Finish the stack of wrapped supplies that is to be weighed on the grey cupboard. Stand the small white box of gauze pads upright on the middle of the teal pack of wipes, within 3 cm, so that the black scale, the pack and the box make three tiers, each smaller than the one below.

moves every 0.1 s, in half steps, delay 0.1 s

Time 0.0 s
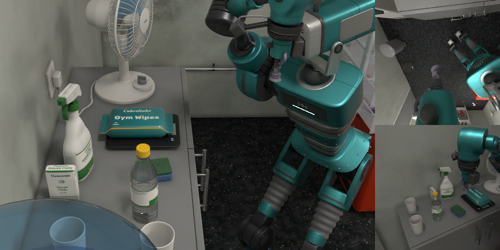C537 R546628462497600497480502598040e525618523

hold
R484506503499500503500
R459516505498498510500
R433528507496498515500
R416536508493496520500
R406538510492496523500e442518538
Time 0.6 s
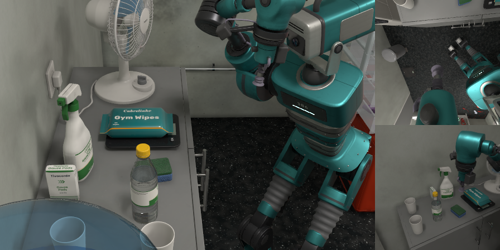C537 R533634464487599494478503597040e515621528

R402540510494496522500e447518538
R402540510495496519500
R404542509495498519500
R403540512495498519500
R404538511497496519500e459530535
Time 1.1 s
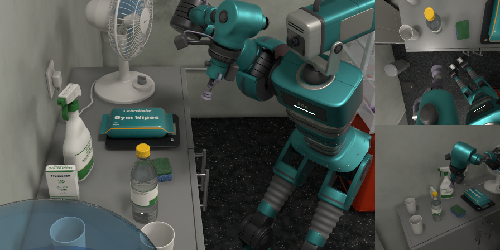C537 R508644467470595489474503597040e504626536

R402540510498496516500e464528533
R404540509498496516500
R404544509499498513500
R403544507500498511500
R405546506502498510500
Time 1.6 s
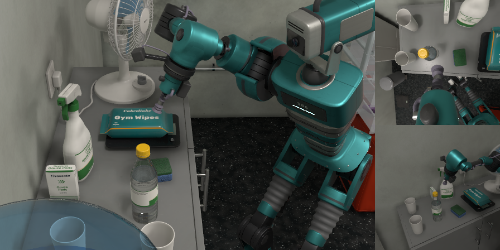C537 R481656470457589487471500596040e493636544

R408550503504498509500
R409552502505498507500e484530503
R409554500506498504500e488528497
R410554499507498501500e491528489
R413554500510498498500
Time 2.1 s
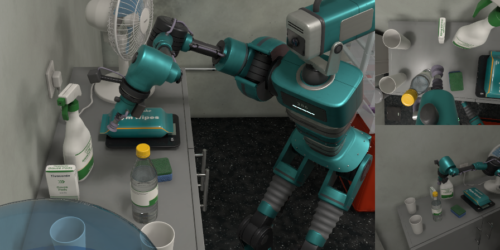C537 R453672471453588491469493595040e487647545

R420550502509498496500
R431546502509498496500
R442538503509500496500
R455528502507500495500
R471518504505500496500
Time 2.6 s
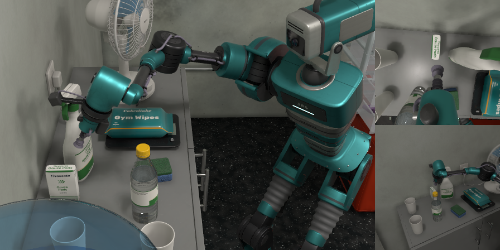C537 R436682472457590498468487594040e487653538

hold
hold
hold
hold
R496514495499500494500
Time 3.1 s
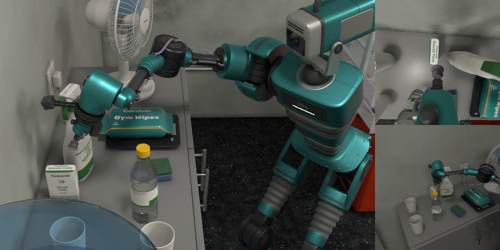C537 R433684472458591499467486593040e487654536

R492530491499500487460
R488538488500500485500
R489540490500500485500
R491536493498500490500
R490532498
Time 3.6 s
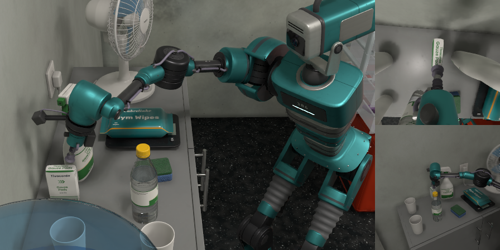C537 R431694470470595498466491594000e490660527

R491524499
R496516500502500499500
R506508499502500495500
R515502500500500489500
R520502500499500487500
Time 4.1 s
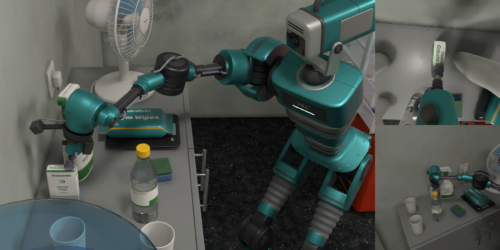C537 R431697470473596499466491593000e490662526

R518502501502500488500
R512502502
hold
hold
hold
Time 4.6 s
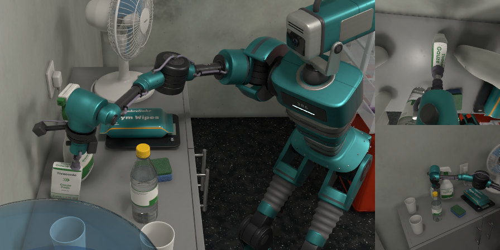C537 R434698470479598499465493593000e490662526

R502488499
R506474498
R511462495
R517456495499500498500e509472496
R520456496e507470501
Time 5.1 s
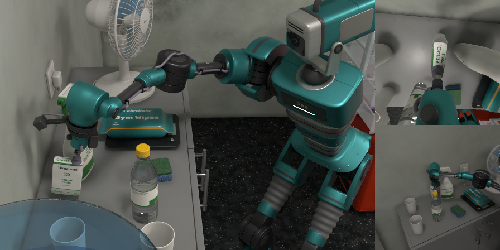C537 R436692469479598499465493593000e491660525

R519464498
R513480499
hold
hold
hold
R524490505
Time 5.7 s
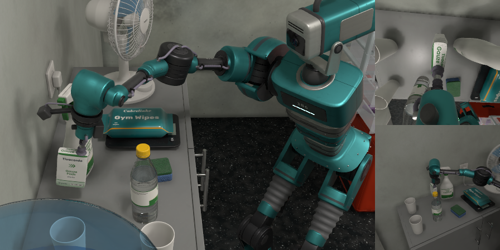C537 R439685469480598499465494593000e492655526

R553478512
R573472527498500496500
R582474543499500494500e477476582
R572476565501500491500e481478591
R558478584500500489500
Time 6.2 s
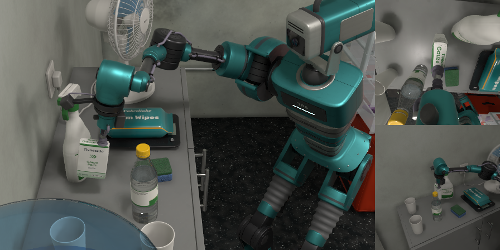C537 R455680476481598498465495593000e485649547

R543480595500500489500
R532484604500500489500
R524484607500500489500
R520484607501500491500e505514598
R519486605501500491500e512514593
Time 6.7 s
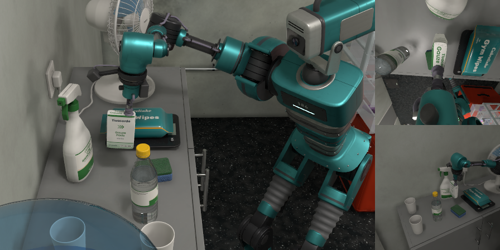C537 R465675500489599497465499593000e483651570

R521488604501498491500
R520492602501498493500
R517500595501500493500
R510510583
R500518570
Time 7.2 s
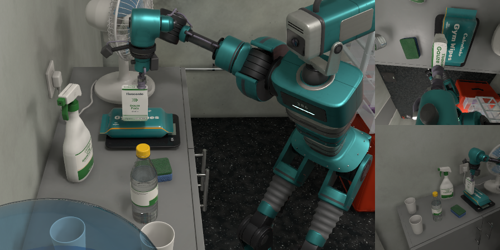C537 R471673528496600497464502593000e488659593

R494524551
R491528534
R493526518
R495518509
R499510503
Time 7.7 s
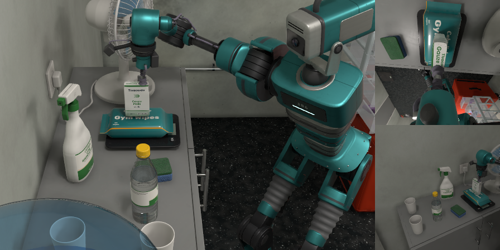C537 R470680540497600497464502593000e492667604

hold
hold
hold
R498500501499500498530
hold
hold
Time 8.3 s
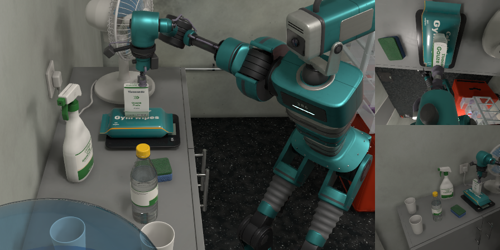C537 R470681541497600497464502593000e492668604

hold
hold
hold
R502494499499500503500
R503482497
R506468493495500509500
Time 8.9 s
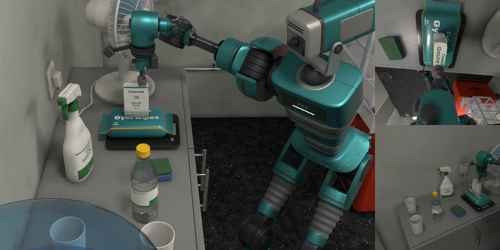C537 R470680541497600497464502593040e492668604

R512456488489500516500
R523450482485500522500
R532450473483500527500e493492490
R537456469483500527500
R538466466484500524500
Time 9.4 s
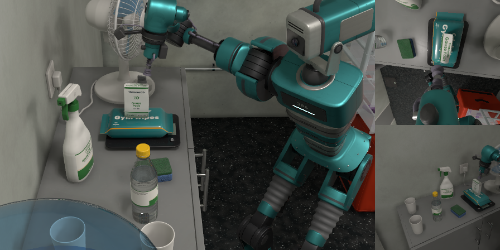C537 R476667535477596485463506593040e491664602

R537472469485500522500
R531478471488500518500
R522488480491500510500
R509496492
hold
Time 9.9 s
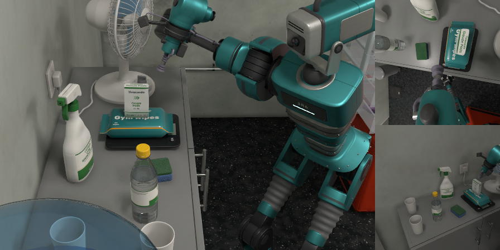C537 R484661528462589476462509592040e490662599

R500500500500500500500
hold
hold
hold
hold
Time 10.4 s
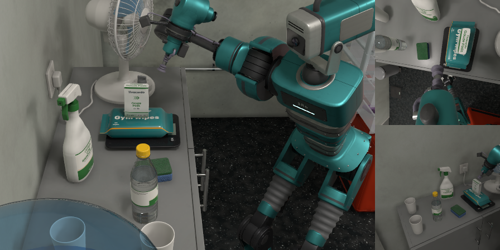C537 R484661528462589475462510592040e490662599

hold
hold
hold
hold
hold
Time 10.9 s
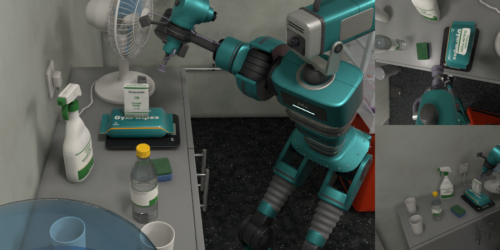C537 R484661528462589475462510592040e490662599

done
